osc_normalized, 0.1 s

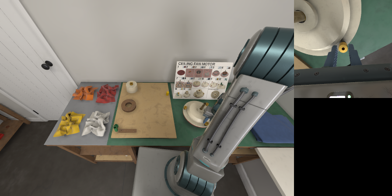R 356 -190 92, 0 0 -100, -41 -91 0, 25. Base. Camera 0 158 717, 64 7 -77, 10 -99 0

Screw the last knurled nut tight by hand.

[0.000, 0.000, 0.002, 0.000, 0.000, 0.110, 0.35, 0.000, 0.000, 0.000]
